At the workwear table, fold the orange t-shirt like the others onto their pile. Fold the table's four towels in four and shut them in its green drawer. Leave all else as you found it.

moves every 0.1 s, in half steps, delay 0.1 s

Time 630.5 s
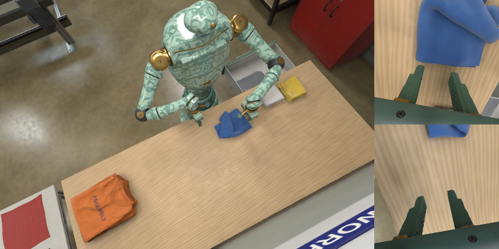C569 R495820373518595474553468421035e415779372 L568817377500600500456500590040e607768438

R540520536487472486500
R537520535488470484500e495536531
R536520534488470484500
R536520534489472483500
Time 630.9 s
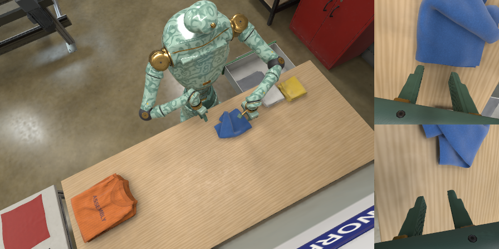C569 R504824381534589471564455438035e416786377 L568817377500600500456500590040e607768438

R536520534489472483497
R536520534489470483497
R535520536488470484500
R535520536488472484500
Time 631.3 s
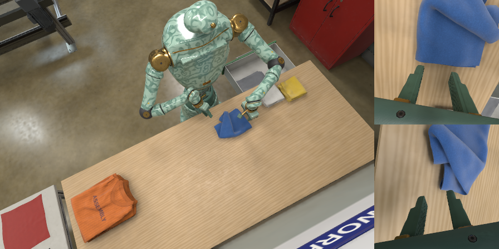C569 R512829388551582473569442456032e415790381 L568817377500600500456500590040e607768438

R535520536489472483500
R534520534489470483500
R533518535489470483500
R521512525492480488500
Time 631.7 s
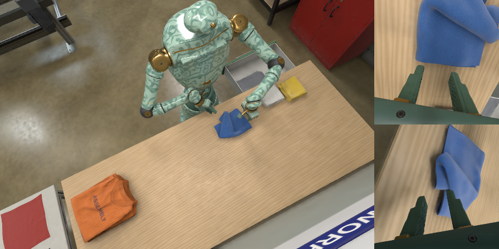C569 R520833396566572479569431477032e415792384 L568817377500600500456500590040e607768438

R508506512
hold
R500500500
R500500500500498500500
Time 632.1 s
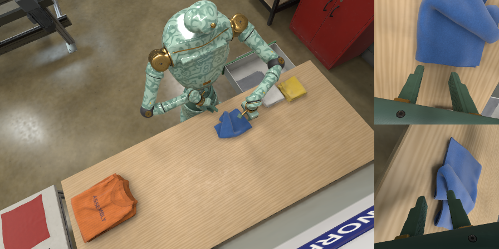C569 R521834397568571480568429480032e415792384 L568817377500600500456500590040e607768438

R507502497498496496500
R517508489498496492500
R524512486499494489500
R524512486497494490500
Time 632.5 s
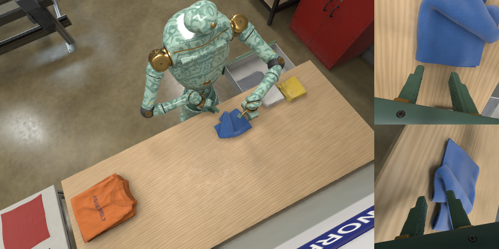C569 R524835395572567482565426483032e416792383 L568817377500600500456500590040e607768438

R525512488497494490500
R525512488497494490500
R524508490497496490500
R523506493498498492500
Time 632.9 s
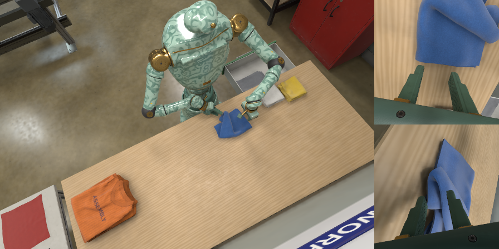C569 R530838393577561483560421487032e418793383 L568817377500600500456500590040e607768438

R522504496499500494500
R522504496499500494500
R524502495497500495500
R524500495
